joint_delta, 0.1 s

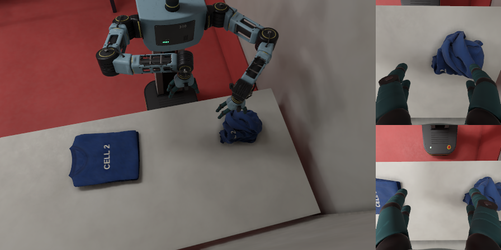R joints 110 22 -88 98 110 -97 -12, 411 -21 314, 0 0 -100, 0 100 0, 112, tips 19 -66 131, 19 66 131, -19 66 131, -19 -66 131. L joints 99 42 -93 87 96 -93 -44, 527 201 231, 0 0 -100, 0 100 0, 112, tips 19 66 131, 19 -66 131, -19 -66 131, -19 66 131. Torso joints 711. Base. Camera 989 -185 1362, -36 13 -93, 22 97 5

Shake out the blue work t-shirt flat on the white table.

R500500500500500500500500t500500500i500500500m500500500r500500500 L481482494481488520498481t500488500i500512500m500512500r500488500 B500500500
